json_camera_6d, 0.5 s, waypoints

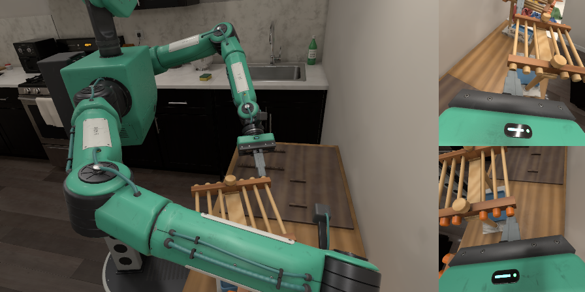R 151 228 526, -2 25 97, 99 -12 5, 0. L 124 81 775, 12 89 -45, -99 11 -4, 0. Base. Camera 1504, -8 -86 -51
{"right": {"position": [0.151, 0.228, 0.526], "rotation": [-0.124, -0.960, 0.250, 0.992, -0.116, 0.047], "gripper": 0.000}, "left": {"position": [0.124, 0.081, 0.775], "rotation": [-0.013, -0.450, -0.893, -0.993, 0.111, -0.041], "gripper": 0.000}, "base": [0.000, 0.000, 0.000]}

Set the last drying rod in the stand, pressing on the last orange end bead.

{"right": {"position": [0.150, 0.223, 0.534], "rotation": [-0.117, -0.962, 0.246, 0.993, -0.110, 0.042], "gripper": 0.000}, "left": {"position": [0.125, 0.086, 0.767], "rotation": [-0.012, -0.459, -0.888, -0.993, 0.107, -0.042], "gripper": 0.000}, "base": [0.000, 0.000, 0.000]}
